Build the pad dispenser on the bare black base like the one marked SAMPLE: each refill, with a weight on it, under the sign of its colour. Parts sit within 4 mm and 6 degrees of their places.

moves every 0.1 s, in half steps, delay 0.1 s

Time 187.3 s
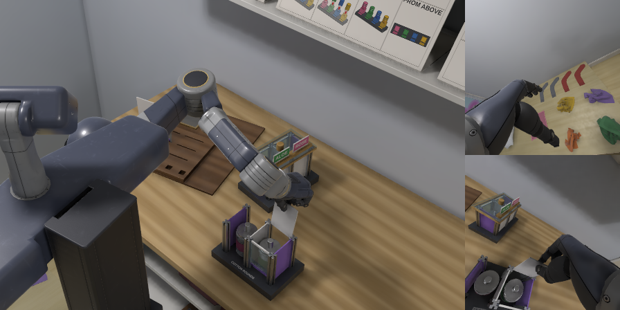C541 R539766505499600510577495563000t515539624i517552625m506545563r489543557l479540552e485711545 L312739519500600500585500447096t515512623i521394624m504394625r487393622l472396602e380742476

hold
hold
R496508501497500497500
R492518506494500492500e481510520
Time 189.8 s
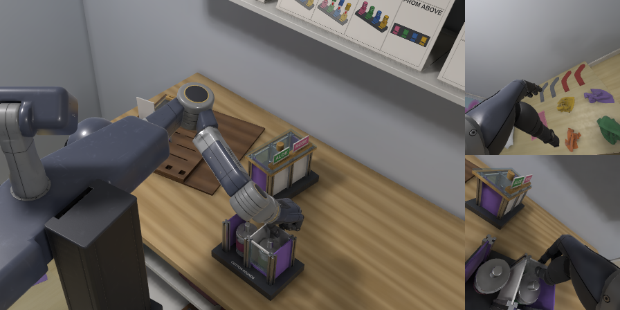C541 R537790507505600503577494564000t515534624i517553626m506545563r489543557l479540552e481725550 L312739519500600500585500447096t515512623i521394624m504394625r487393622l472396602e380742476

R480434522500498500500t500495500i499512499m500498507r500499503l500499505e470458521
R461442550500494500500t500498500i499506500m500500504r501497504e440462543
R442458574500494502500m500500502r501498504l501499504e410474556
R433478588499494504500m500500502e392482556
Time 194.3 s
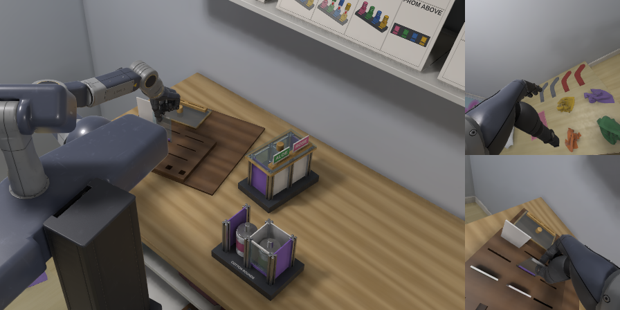C541 R450796631496600492547509588000t515537624i517551626m506544573r490540564l479539558e391727555 L312739519500600500585500447096t515512623i521394624m504394625r487393622l472396602e380741476

Rt501512497i502490497m500500497r500500497l501501497e499524498
Ri502488496m500500497e498552493
R501498496t501510497m500500497r500500497l500500498e499566489
Re505568489
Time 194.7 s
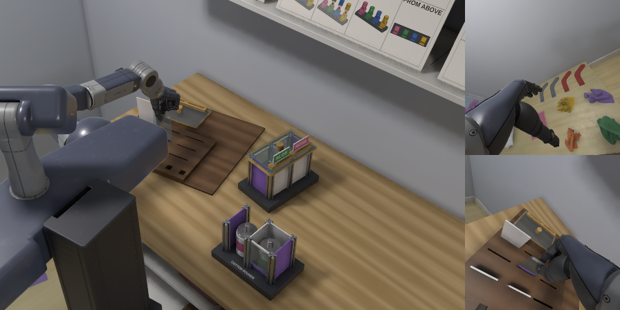C541 R450796631496600492547509588000t515540624i517553626m506544569r491540561l479540555e391732554 L312739518500600500585500447096t515512623i521394624m504394625r487393622l472396602e380742476

Rm500500497r500501497l500500498e511566490
Re515564489
Rm500500497l500501498e521564489
Re527562490
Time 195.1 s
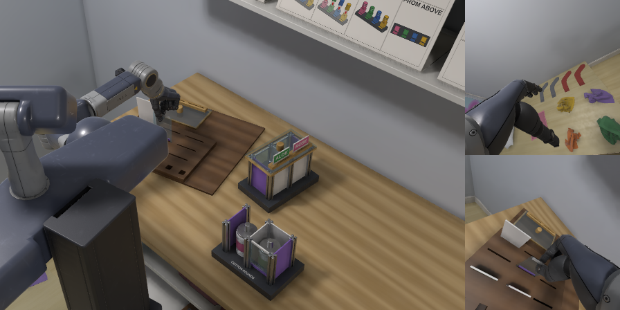C541 R450796631496600492547509588000t515539624i517552626m506544566r491541558l479540553e392746552 L312739519500600500585500447096t515512623i521394624m504394625r487393622l472396602e380742476

R500492498m500501498r499501499e525548492
R500476498e517524498
R503454495m500501499r499501499l500501499e505494505
R505432489502502500500e497474512
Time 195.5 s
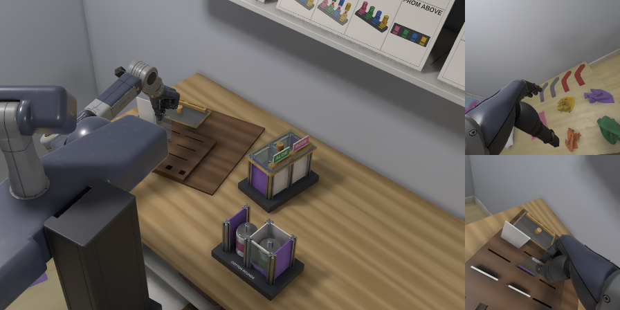C541 R450794631496600492547509588000t515539625i517552626m506545563r490541557l479541551e397756550 L312739519500600500585500447096t515512623i521394624m504394625r487393622l472396602e380742476

R512422478e491470510
R523428456500504498500r500502500e490478506
R537444433500504498500e490492498
R547464411500506498500e490504491
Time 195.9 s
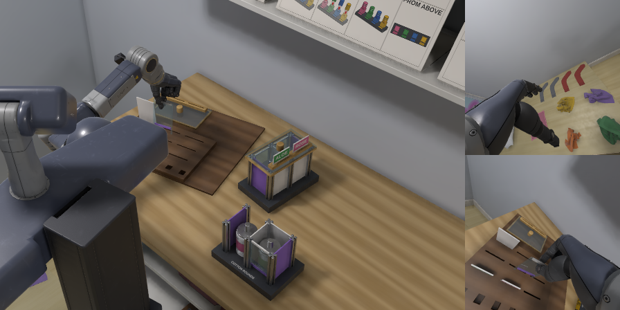C541 R452781628496600493548508587000t515539624i517552626m506545563r490542556l478542551e395751552 L312739519500600500585500447096t515512623i521394624m504394625r487393622l472396602e380742476

R550482397500508498500e491514487
R549492393501508496500e493518486
R550492391501508496500
R550492391501508496500
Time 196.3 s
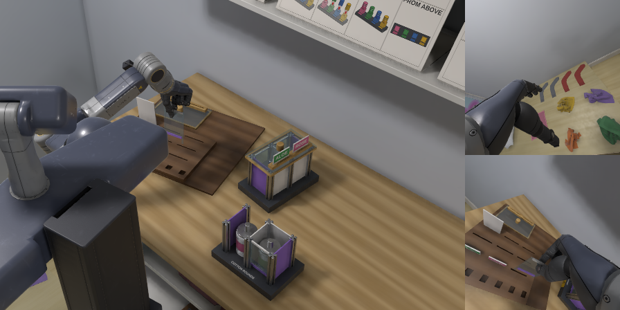C541 R464774606498600495554505584000t515539624i517552626m506545563r490543556l478542551e393753549 L312739518500600500585500447096t515512623i521394624m504394625r487393622l472396602e380742476

R550492391501508496500
R548490390501510496500e513506505
R545486392501510496500e513486515
R545482392501510496500e523482524
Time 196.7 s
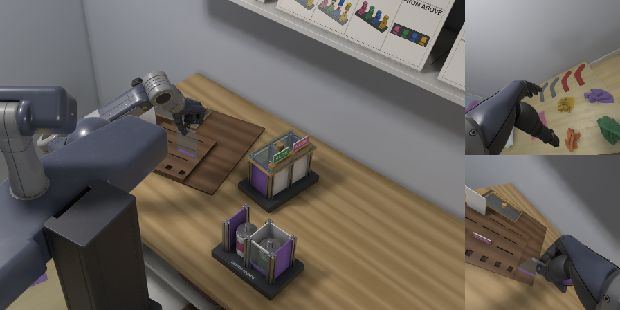C541 R473773586501600496558502581000t515539624i517552626m506545563r490544556l478542551e395756549 L312739519500600500585500447096t515512623i521394624m504394625r487393622l472396602e380742476

R543480391501510496500e540486529
R545478392501510496500e557486535
R545476392501510496500e574480541
R545474392499510498500e592464545
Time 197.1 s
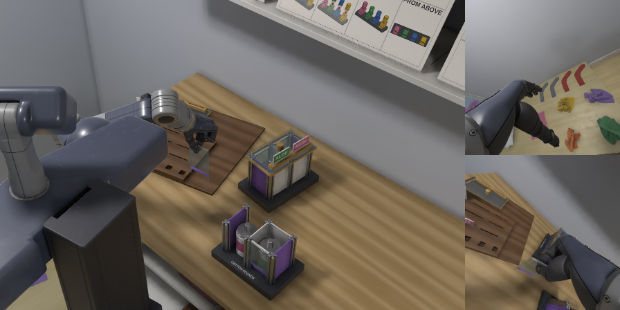C541 R484768560504600498565499576000t515539624i517552626m506545563r490544556l478542551e403753556 L312739519500600500585500447096t515512623i521394624m504394625r487393622l472396602e380742476

R545474394499508498500e606452545
R545474394501508496500e628450534
R547474392501508496500e648456518
R547476392501508496500e660456496
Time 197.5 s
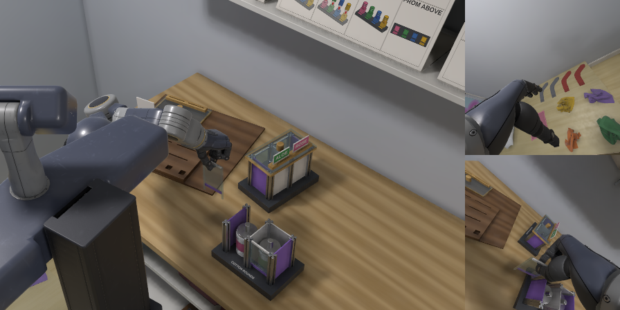C541 R494763537506600498570497571000t515539624i517552626m506545563r490544556l478542551e427743565 L312739519500600500585500447096t515512623i521394624m504394625r487393622l472396602e380742476

R546478398500506498500e651456482
R541484407499506498500t503511496e625452469
R534492422499504498500e594454468
R525500440500504498500e564460475
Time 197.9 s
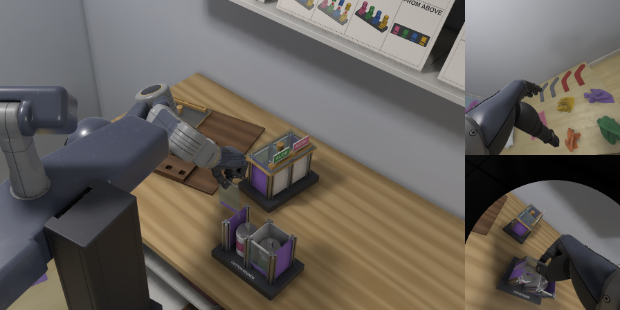C541 R504759516509600498574495567000t515539624i517552626m506545563r490544556l478542551e460733562 L312739518500600500585500447096t515512623i521394624m504394625r487393622l472396602e380742476

R518508461e534468486
R509514482e510480494
R504512493e498490501
R501506496e492494506
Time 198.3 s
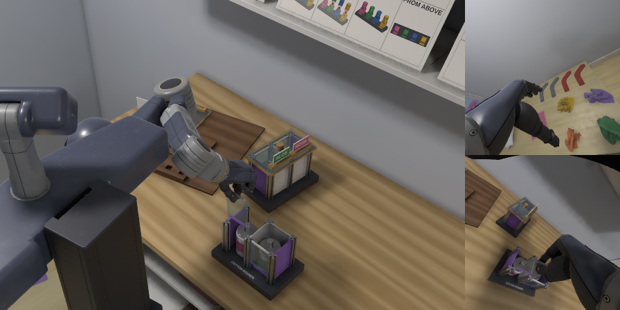C541 R508760507509600499575494566000t516539624i517552626m506545563r490544556l478542551e470725558 L312739518500600500585500447096t515512623i521394624m504394625r487393622l472396602e380742477

hold
hold
hold
hold
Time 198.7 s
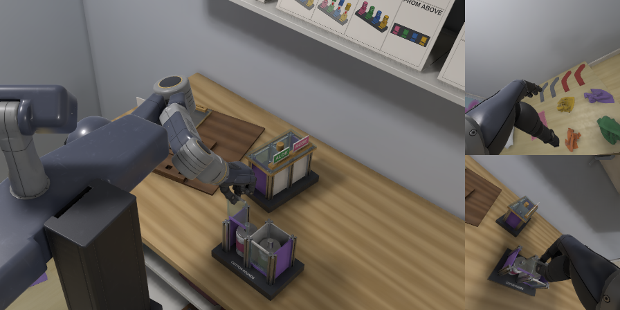C541 R508761507509600498575494566000t516539624i517552626m506545563r490544556l478542551e469724558 L312739518500600500585500447096t515512623i521394624m504394625r487393622l472396602e380741476

Ri502489496l501499502
hold
hold
hold
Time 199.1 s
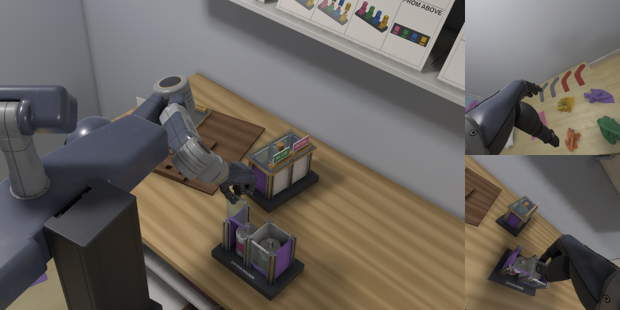C541 R508761507509600498575494566000t516540624i517552626m506545563r490544556l479541552e469724558 L312739519500600500585500447096t515512623i521394624m504394625r487393622l472396602e380741476

Rl501499501
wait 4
R500500498500500498500
R500502498
hold
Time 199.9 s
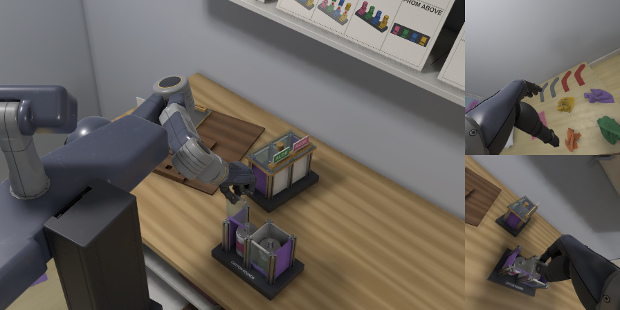C541 R508761507510599498575493566000t516540624i517552626m506545563r490544557l479540553e469725558 L312739519500600500585500447096t515512623i521394624m504394625r487393622l472396602e380741476

hold
hold
R501498496e498488501
Re491462504
Re484442504
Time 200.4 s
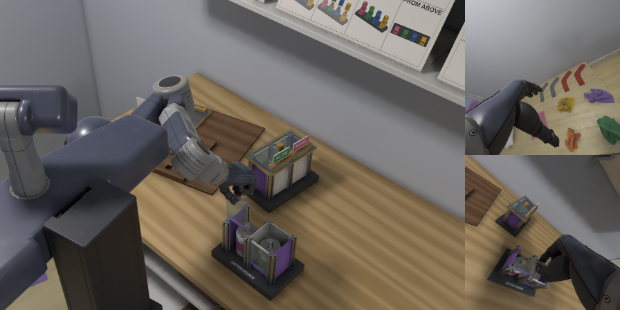C541 R508762507510599498575493566000t516540624i517552626m506545563r490544557l479540553e469724558 L312739519500600500585500447096t515512623i521394624m504394625r487393622l472396602e380741476

Re480436505
Re482436500
Re486454499
hold
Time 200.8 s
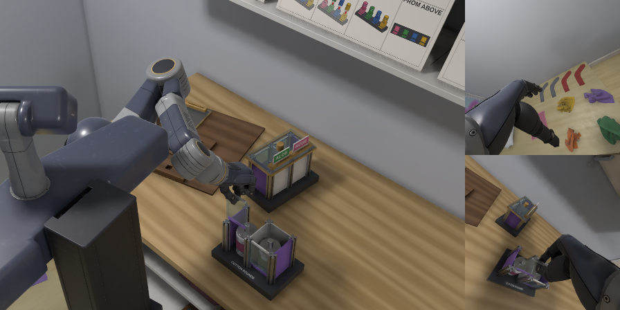C541 R508761507510599499575493566000t516540624i517552626m506545563r490544557l479540553e466710559 L312739519500600500585500447096t515512623i521394624m504394625r487393622l472396602e380741476

hold
hold
R500500498
R501500496500500498500
R501500496
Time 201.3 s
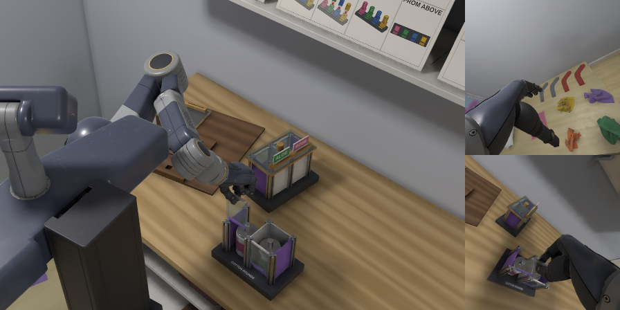C541 R508762507510599498575493566000t516540624i517552626m506545563r490544557l479540553e465708559 L312739519500600500585500447096t515512623i521394624m504394625r487393622l472396602e380742476

hold
hold
hold
R503500495505500503500
R506502491510500509500
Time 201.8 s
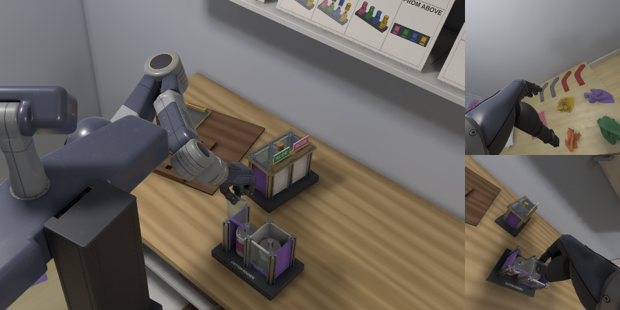C541 R508762507511599498575493566000t516540624i517552626m506545563r490544557l479540553e465708559 L312739519500600500585500447096t515512623i521394624m504394625r487393622l472396602e380742476

R509502488514500510500
R509502488514500510500e539500477
R507502489511500507500e532508479
R504502493509500506500e522504487
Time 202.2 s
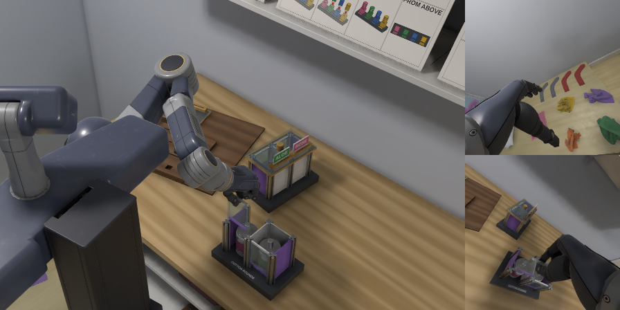C541 R509762506505600507575492565000t516540624i517552626m506545563r490544557l479540553e473707554 L312739518500600500585500447096t515512623i521394624m504394625r487393622l472396602e380742476

Re508494492
hold
hold
hold
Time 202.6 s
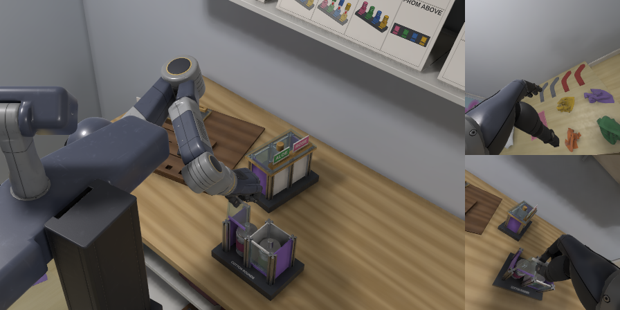C541 R509763506502599511575491565000t516540624i517552626m506545563r490544557l479540553e476707552 L312739519500600500585500447096t515512623i521394624m504394625r487393622l472396602e380742476

hold
hold
hold
hold
hold
hold
R501500496
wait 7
R500500498
R500502498
R501506496
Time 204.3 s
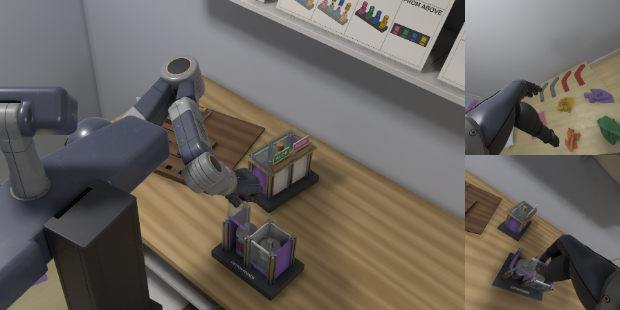C541 R510763506502599511575491565000t516540624i517552626m506545563r490544557l479540553e476707552 L312739519500600500585500447096t515512623i521394624m504394625r487393622l472396602e380742476

R504508493
R506510491
R506510493e505498495
R501508496e499488498
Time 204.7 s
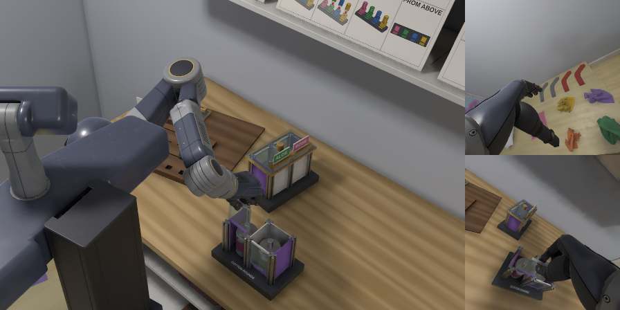C541 R510765505502599511575492565000t516540624i517552626m506545563r490544557l479540553e477708551 L312739519500600500585500447096t515512623i521394624m504394625r487393622l472396602e380742476

R500504498
hold
hold
hold
hold
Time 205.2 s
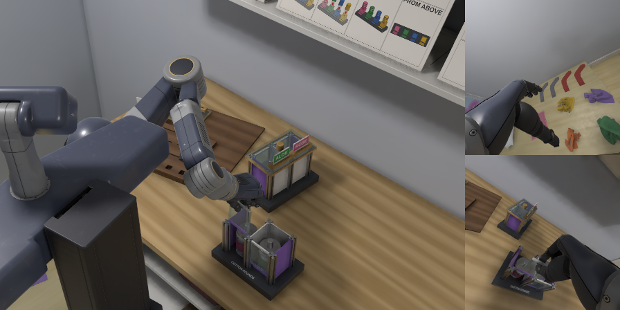C541 R510766505502599511575491565000t516540624i517552626m506545563r490544557l479540553e477706551 L312739519500600500585500447096t515512623i521394624m504394625r487393622l472396602e380742476

R494512501495500495500
R490526506492500490500
R490536508492500492500
R493546504493500494500
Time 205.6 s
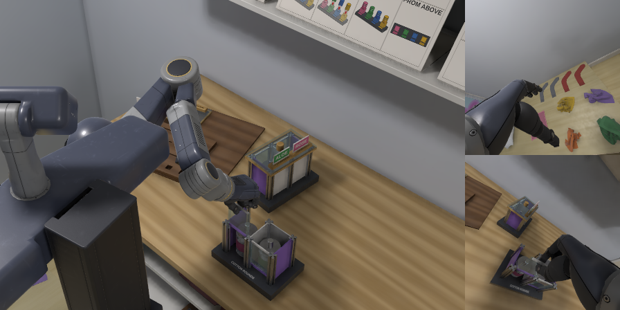C541 R509770506506600507575490566000t516540624i517552626m506545563r490544557l479540553e475708553 L312739518500600500585500447096t515512623i521394624m504394625r487393622l472396602e380742476

R496562499e503530503
R499574496e513534499
R501568496e514532493
R500556498e509528496
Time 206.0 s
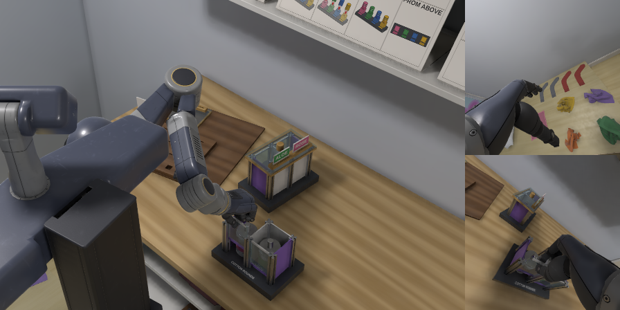C541 R509784506508600505575491566000t516540624i517552626m506545563r490544557l479540553e475715554 L312739518500600500585500447096t515512623i521394624m504394625r487393622l472396602e380742476

R500538498
R499526498
R500512498
hold
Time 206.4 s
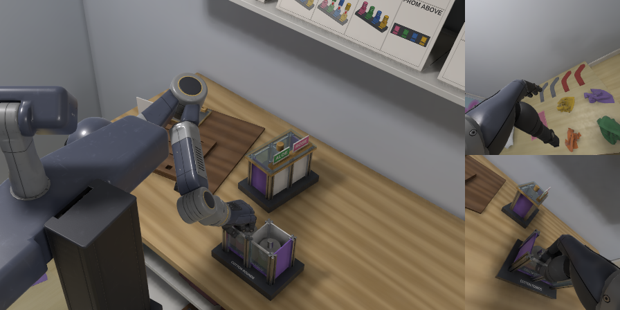C541 R509791507508600505575491566000t516540624i517552626m506545563r490544557l479540553e477720553 L312739519500600500585500447096t515512623i521394624m504394625r487393622l472396602e380742476

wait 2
R501502496t501505498i501494498
Rt499500500i500499500
R500502498t500498500i500501500
R500500498t500497500i499503500
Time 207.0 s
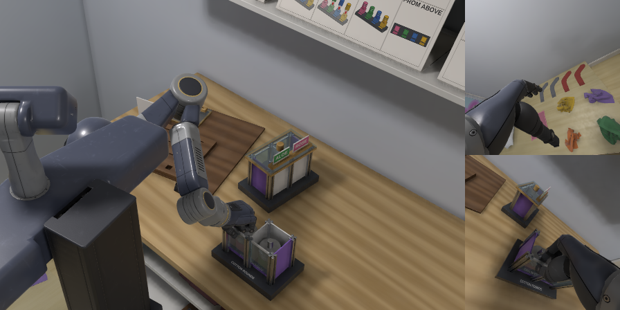C541 R509792506508600505575491566000t516539624i517554626m506545563r490544557l479540553e477721553 L312739519500600500585500447096t515512623i521394624m504394625r487393622l472396602e380742476

R500484498t500496500i499504500
R498466500t500492500i499510500m500499503r500499502l500500502
R494446507t500491500i499511499m500497504r500497504e476464513
R486436521500498500500t500494500i499508499m500499507r500499503l500500504e455454524
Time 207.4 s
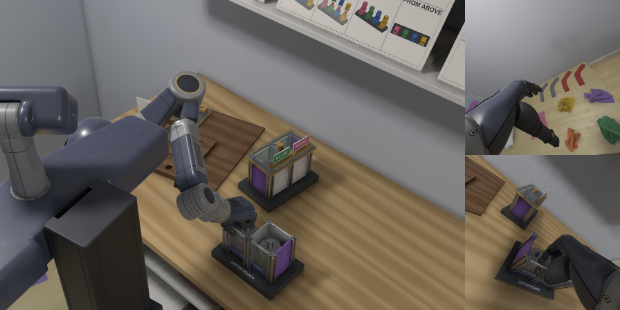C541 R508787507508600505575491566005t515533624i517560626m506544564r490543558l479540554e476719554 L312739519500600500585500447096t515512623i521394624m504394625r487393622l472396602e380742476

R473444551500496500500m500500504r500497504e413454542
R458458578500494502500i499501500m500500503r500498504l500500503e369460554
R448476594500494502500m500500502e335472550
R446490602500494502500m500500502r500500502l500500502e311508538
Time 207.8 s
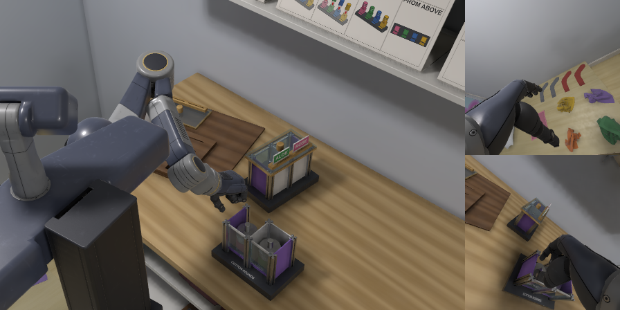C541 R501776520508600505573491568011t515528624i515566625m507543570r490540563l478540557e458710562 L312739518500600500585500447096t515512623i521394624m504394625r487393622l472396602e380742476

R446500602500494502500m500500502r500500502e305520514
R448506603500492500500m500500502e312508486
R447510604500492500500m500500502r500501502e327496459
R447512604500492502500m500500502e349492446
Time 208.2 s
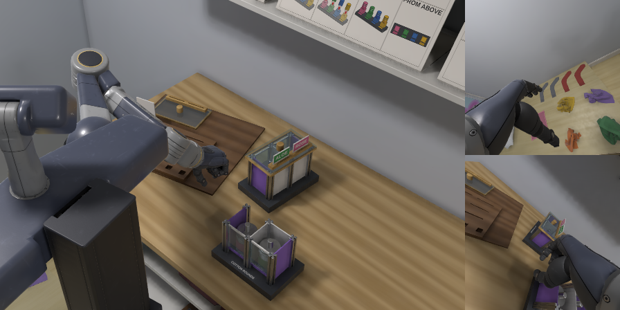C541 R489777543507600504569492572011t515528624i515566625m507543572r490539565l478540559e418711565 L312739519500600500585500447096t515512623i521394624m504394625r487393622l472396602e380742476

R447512604501490502500e380490444
R447512604500490502500e403490443
R447512604500490500500e425490446
R447512604500492500500e446488454
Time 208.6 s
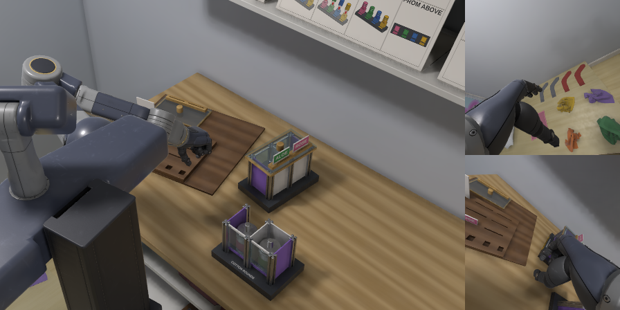C541 R478780566505600504564494576011t515528624i515566625m507543573r490540566l478540559e391709553 L312739519500600500585500447096t515512623i521394624m504394625r487393622l472396602e380742476

R448512603500492502500e463488466
R448510603500490502500e479488476
R448510603500490502500e491490487
R449508605500492500500e494492492
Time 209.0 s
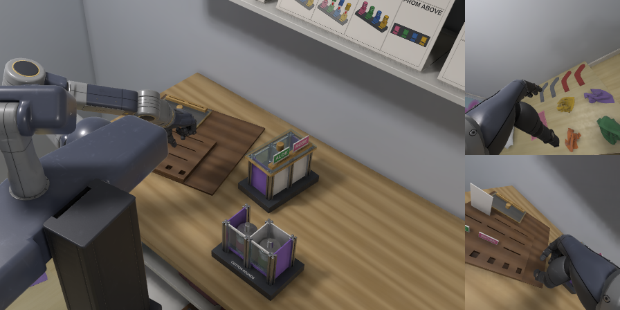C541 R466783589503600503559495581011t515528624i515566625m507543573r490540566l478540559e382706546 L312739519500600500585500447096t515512623i521394624m504394625r487393622l472396602e380742476

R449508605502492500500
R448508603501492502500
R448506603500492502500
R448506603500492500500e508532516
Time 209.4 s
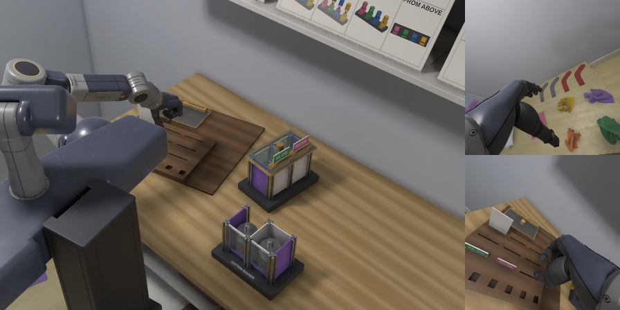C541 R454785613502600503554496584011t515528624i515566625m507543573r490540566l478540559e382706546 L312739519500600500585500447096t515512623i521394624m504394625r487393622l472396602e380742476

R450506603500494500500e515536522
R450506601501494502500
R452506593501494502500
R458506580
